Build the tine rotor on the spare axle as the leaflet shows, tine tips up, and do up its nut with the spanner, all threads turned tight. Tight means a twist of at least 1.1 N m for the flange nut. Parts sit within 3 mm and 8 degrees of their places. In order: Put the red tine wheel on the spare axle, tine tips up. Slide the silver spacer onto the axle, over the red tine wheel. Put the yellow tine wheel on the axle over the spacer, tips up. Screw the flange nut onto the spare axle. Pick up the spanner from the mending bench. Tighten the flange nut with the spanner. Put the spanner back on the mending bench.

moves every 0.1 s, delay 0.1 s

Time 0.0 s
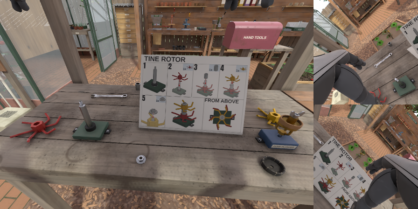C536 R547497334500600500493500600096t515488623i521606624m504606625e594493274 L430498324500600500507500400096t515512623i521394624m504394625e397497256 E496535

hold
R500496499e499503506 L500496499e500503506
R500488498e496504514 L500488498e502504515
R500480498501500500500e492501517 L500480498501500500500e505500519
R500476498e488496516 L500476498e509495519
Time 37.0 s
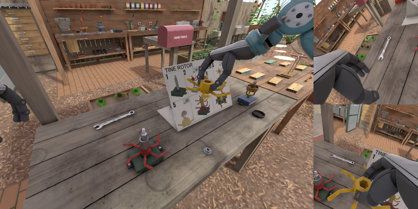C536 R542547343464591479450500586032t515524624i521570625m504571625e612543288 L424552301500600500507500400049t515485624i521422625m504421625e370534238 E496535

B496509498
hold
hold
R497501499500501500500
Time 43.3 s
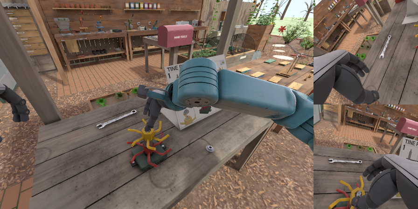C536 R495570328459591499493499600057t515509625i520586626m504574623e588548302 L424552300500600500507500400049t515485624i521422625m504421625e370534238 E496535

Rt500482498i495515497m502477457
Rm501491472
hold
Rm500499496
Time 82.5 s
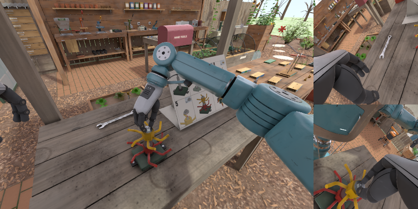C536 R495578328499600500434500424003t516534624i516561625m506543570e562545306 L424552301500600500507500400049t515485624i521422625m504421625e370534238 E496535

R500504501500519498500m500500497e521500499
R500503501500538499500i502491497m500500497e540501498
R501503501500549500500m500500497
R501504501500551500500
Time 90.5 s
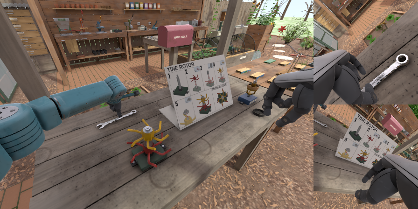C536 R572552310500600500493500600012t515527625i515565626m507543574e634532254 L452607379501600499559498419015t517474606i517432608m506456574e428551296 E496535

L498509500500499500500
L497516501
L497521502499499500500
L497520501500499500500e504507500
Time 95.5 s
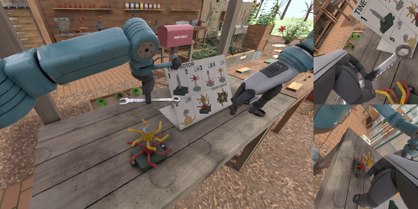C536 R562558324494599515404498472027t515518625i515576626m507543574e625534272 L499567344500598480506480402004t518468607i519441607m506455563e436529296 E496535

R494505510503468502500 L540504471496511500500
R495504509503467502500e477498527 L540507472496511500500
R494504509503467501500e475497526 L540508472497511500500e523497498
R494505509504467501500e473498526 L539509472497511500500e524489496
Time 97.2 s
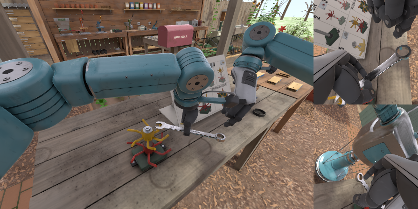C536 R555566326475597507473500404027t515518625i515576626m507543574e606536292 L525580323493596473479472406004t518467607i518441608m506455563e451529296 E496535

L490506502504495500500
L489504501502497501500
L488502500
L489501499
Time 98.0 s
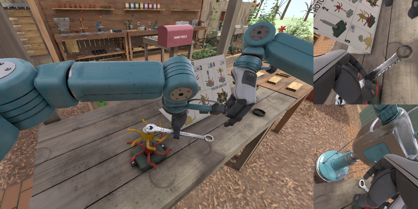C536 R555566326475597507473500404027t515518625i515576626m507543574e606536292 L517583323494597478485477404004t518467607i518441608m506455563e443530296 E496535

hold
hold
hold
R495503498t500501500i500498500
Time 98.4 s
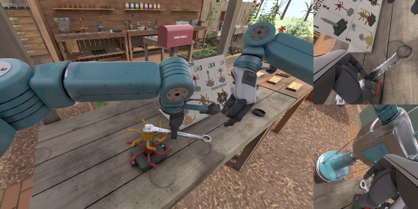C536 R555566326475597507473500404027t515518625i515576626m507543574e606536292 L516583323494597477485477404004t518467607i518441608m506455563e442530296 E496535

R490507494500499500500
R483512489500498500500i500499500
R477516485500498500500
R475518484499498500500
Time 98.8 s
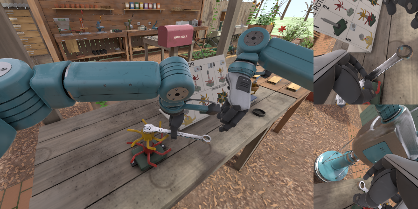C536 R548570322475597507475501403025t515518625i515575626m507543574e606539292 L516583323494597477485477404004t518467607i518441608m506455563e442530296 E496535

R477518485499498500500e498505502
R484516490
R491515495
R496514499
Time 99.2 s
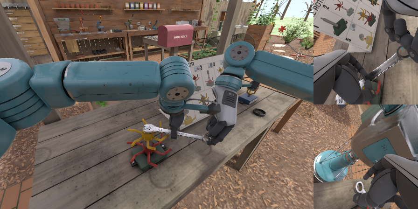C536 R541577317475597506477500403025t515519625i515575626m507543574e605541293 L516583323494597477485477404004t518467607i518441608m506455563e442530296 E496535

R498511500
R499506500
hold
hold
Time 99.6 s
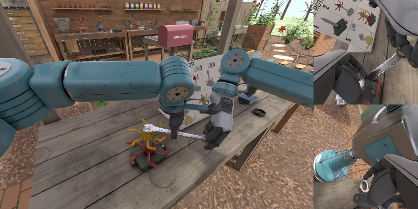C536 R541580317475597506477500403025t515519625i515575626m507543574e605543293 L516583323494597477485477404004t518467607i518441608m506455563e442530296 E496535

Rt500503500i500496500
Rt500505500i500494500
Rt500505500i500494500
Rt500505500i500494500
Rt500505500i500494500
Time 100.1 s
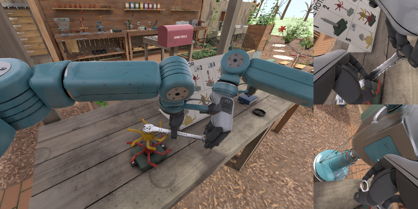C536 R541580317475597506476500403017t515524625i515568626m507543574e605542293 L516583323494597477485477404004t518467607i518441608m506455563e442530296 E496535

Rt500505500i500494500
Rt499505500i500494500
Rt500505500i500499500
Rt500504499i501495498
Rt501509497i502489496m500500498
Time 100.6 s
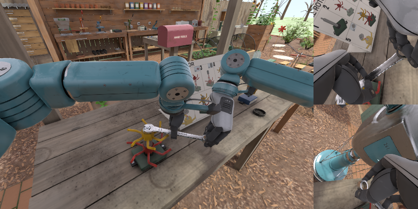C536 R541580317475597506476500403010t515528625i515564626m507543574e605542293 L516583323494597477485477404004t518467607i518441608m506455563e442530296 E496535

Rt501513496i502484495m500500497
Rt501514496m500500497
Rm500500497
Rm500500497
Rm500500497
Rm500500497
hold
Rm500500497
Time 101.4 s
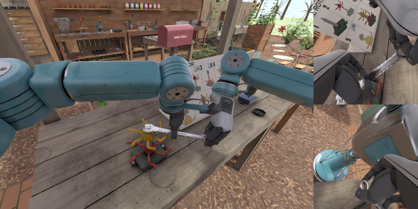C536 R541580317475597506477500403009t515529624i515563625m507544566e605542293 L516582323494597477485477404004t518467607i518441608m506455563e442530296 E496535

hold
R499500501m500500497
hold
hold
R499500500m500501499
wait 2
Lt499497498i500503499
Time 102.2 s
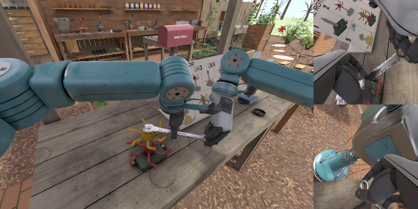C536 R541580317475597506477500403010t515529624i515563625m507545563e605543293 L516582323494597477485477404004t518467607i518441608m506455563e442530296 E496535

Lt500501500i500501500
Li500499500
Lt500502500i500498500
Lt500503501i500497500
Lt500503500i500497500
Lt499507501i499492500m500501504
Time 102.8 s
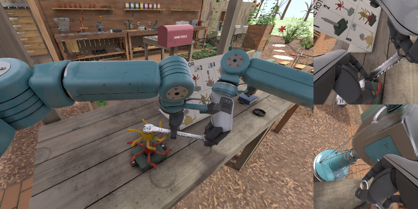C536 R541580317475597506477500403010t516529624i515563625m507545563e605543293 L516582323494597477485477404009t518470607i518438608m506455563e442530296 E496535

Lt499505500m500500506
Lt499503499m500500506
Lm500500506
L500497501m500501505
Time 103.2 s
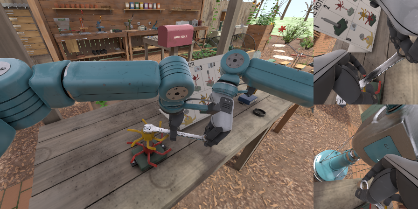C536 R541580317475597506477500403010t516529624i515563625m507545563e605543293 L516582323494597477485477404017t517476607i517431608m506456569e442530296 E496535

L500492502i500500499e501492498
L500483503m500500502
L499474505
R498500498500501500500 L491473503501500499500
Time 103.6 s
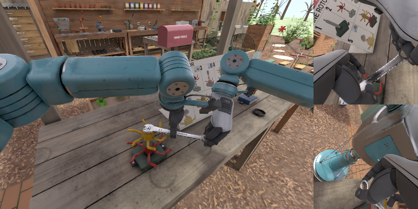C536 R541581318475597506477500403010t516529624i515563625m507545563e605543293 L516578325494597478485477404017t517476606i517431607m506457574e443526296 E496535

R497500494500504500500 L477476498502500499500
R495499488500508500500 L461481492503500499500
R494499483500510500500 L449485487503500499500
R493500481500511501500e508500494 L443487484503500499500e442493484
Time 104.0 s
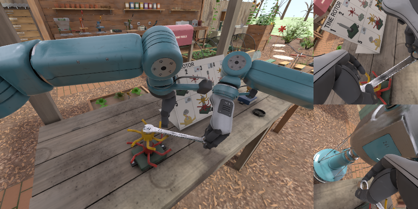C536 R540581314476597508469500405010t516529624i515563625m507545563e609543290 L504568323495598481484481403017t517476606i517431607m506456574e427523293 E496535

R492500481500512501500e515499488 L441488484504500500500
R491499481500513501500 L441488484504500500500
R490499481500513500500 L441489483503500499500
R488500481499512500500 L441489483503499499500
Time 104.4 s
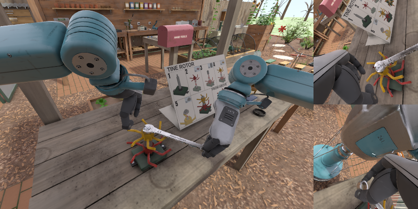C536 R536580306477596513453500412011t515527625i515561625m507545563e614542285 L480563316497599487484487402017t517476606i517431607m506456574e402522282 E496535

R487500481499512500500 L440488483503500500500
R487500482499512500500i502490497 L440488483503500500500e453507454
R486499482500512501500 L441489483503500500500
R485499482500512501500 L441489483503500499500
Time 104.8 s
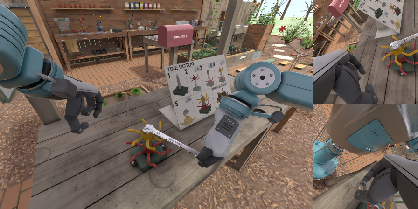C536 R532581300480597516437500422012t515525625i516559625m507545563e617542283 L455558309498600492484492402017t517476606i517431607m506456574e382526262 E496535

R484500483499512500500 L441488484504500499500
R484500484499510500500t502519495i501493498 L445489485504500499500
R486499486499508501500t502520495i500494498 L452491486503500500500
R490499490499505501500 L463493489
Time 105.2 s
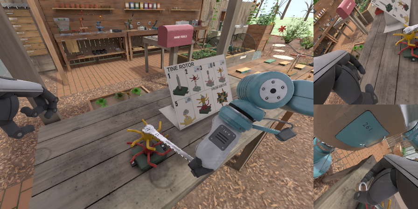C536 R527581294483597520425500433013t515523625i517557625m507545563e618541282 L432554303500600498484498401017t517476606i517431607m506456574e370534240 E496535

R494500495 L475495493501499500500
L486497496
R496500496500500500500i500496499
L498500499
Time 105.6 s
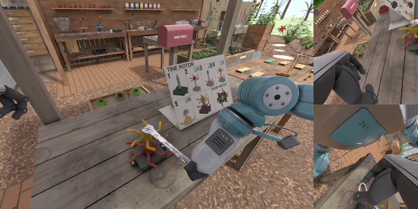C536 R525581293483597520423500436014t515521625i516556624m507545563e618540282 L423552300500600500484500401017t517476606i517431607m506456574e368536234 E496535

Rt503522495
hold
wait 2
L497500498
Ri501497499
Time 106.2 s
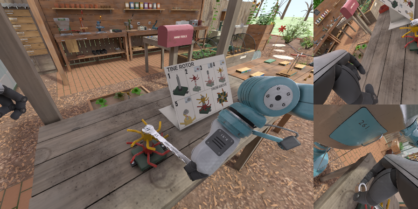C536 R525581293483596521423500436014t515521625i516556624m507545563e618540282 L423552300500600499485499401017t517476606i517431607m506456574e368536234 E496535

hold
Ri500497499
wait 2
R495500496499500500500i500498499
R494500495499501500500
R493500494500502500500
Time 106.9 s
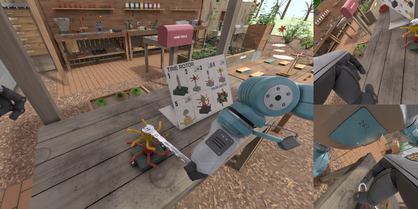C536 R525581293484597520422500437014t516520625i516556624m507545563e617540282 L422552300500600499485499401017t517476606i517431607m506456574e368537234 E496535

R493500493500502500500
Rt501524495i501493497
hold
hold
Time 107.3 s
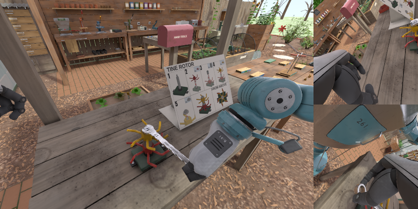C536 R524581292484596521421501439016t515517626i517552622m507545563e617540282 L422552300500600499485499401017t517476606i517431607m506456574e368537234 E496535

R497500497499497500500i501497499
R500500499499495500500
R503500502499494500500
R505500505499493500500i500496498
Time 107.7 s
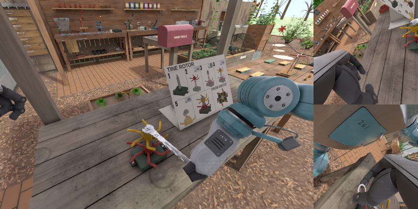C536 R526581293483597520424500435014t515520626i517554623m507545563e618541282 L422552300500600500485500401017t517476606i517431607m506456574e369537234 E496535

R506500505500493500500t501522495i500493497
R505500505500495500500t500519495i501490496
R503496504501497500500t500516496i502489496
R501490502502499499500i502490496e498492501
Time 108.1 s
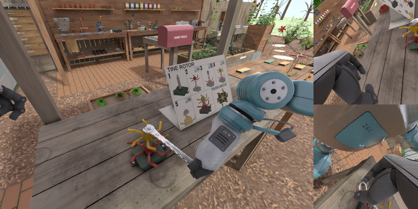C536 R528580295482597518429500430012t516524625i516558624m507545563e618541282 L422552300500600500485500401017t517476606i517431607m506456574e369537234 E496535

R498480502503499498500e495483503
R495472502504499497500i502488496e491480506
R492466504504499496500
R489464506505499496500
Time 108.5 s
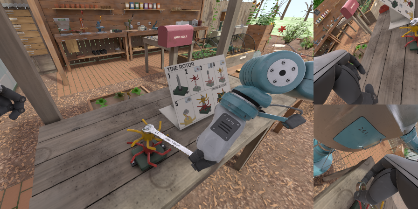C536 R526569295485596523430506429012t516524625i516558624m507545563e614534285 L422552300500600500485500401017t517476606i517431607m506456574e369537234 E496535

R486463508505498496500
R483465510505497496500
R481467510504497497500
R480468511504497497500e472477511
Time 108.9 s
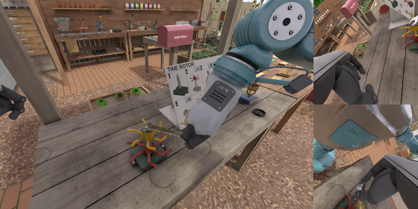C536 R520554299489595529433514427012t515525625i516559625m507545563e605525290 L422552300500600500485500401017t517476606i517431607m506456574e369536234 E496535

R477470512504496497500t500514497i502486495e469476510
R475473513504495497500e467478509
R475477513503495498500
R477481513503496498500
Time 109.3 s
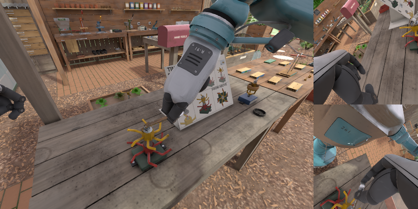C536 R510542304491594533438521424012t515525625i516559625m507545563e591515294 L422551300500600500485500401017t517476606i517431607m506456574e369536234 E496535

R483487510503497499500
R489491506502498499500
R495492503
R498490501
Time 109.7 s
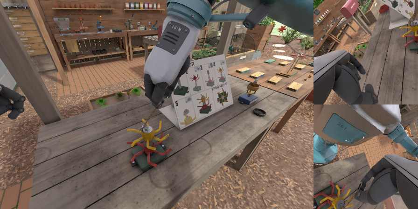C536 R505538307492594534441524422012t515525625i516559625m507545563e583512295 L422551300500600500485500401017t517476606i517431607m506456574e369536234 E496535

R500483500
R499477500
R493475502500501502500e489486496
R485479506500503503500
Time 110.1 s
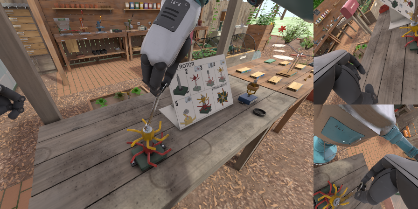C536 R504529308491594534441523423012t515525625i516559625m507545563e580509294 L422552300500600500485500401017t517476606i517431607m506456574e369536234 E496535

R474487511501505504500
R463496516500507505500
R455503518500508507500
R453508519501509508500e470502504
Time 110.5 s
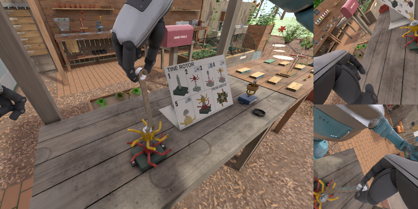C536 R489527314488593535432518429012t515525625i516559625m507545563e568508296 L422552300500600499485499401017t517476606i517431607m506456574e369537234 E496535

R455516518501509508500e476507504
R459525517501509508500e481511506
R463534515502509508500i502485494
R466539513502509508500
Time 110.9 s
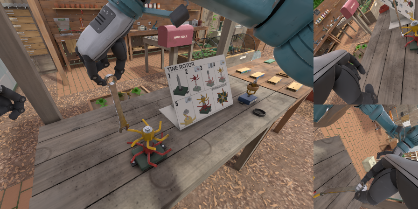C536 R471537321483591538422511438012t514525625i516559625m507545563e559512298 L422552300500600500485500401017t517476606i517431607m506456574e369536234 E496535

R468541512502509508500
R469542512502508508500e491518507
R471540511502508507500
R475537509502507507500
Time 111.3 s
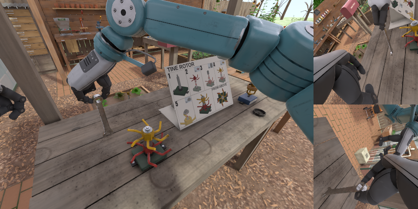C536 R458554327479588542414504449012t514524625i516558624m507545563e554520301 L422552300500600500485500401017t517476606i517431607m506456574e369537234 E496535

R482533507501505505500 L500500500
R490529504501503503500
R496520501
R500512499500500501500
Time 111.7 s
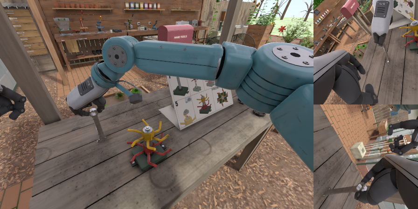C536 R452566329477586545411500454012t514524625i516558624m507545563e552526302 L422552300500600500485500401017t517476606i517431607m506456574e369536234 E496535

R502507497
R503504494i502487495
R506505489e509493499
R508507483
